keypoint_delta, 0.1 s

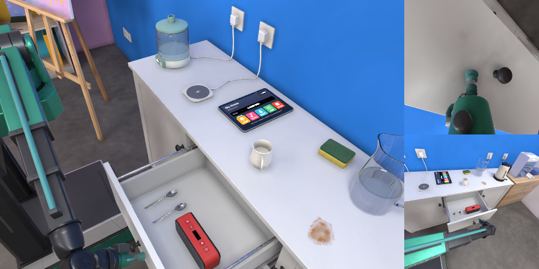R -170 845 385, 67 62 42, -74 60 30, 40. Camera 1535, 0 69 73, 100 0 0

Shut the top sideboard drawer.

R518502512502496501504497502
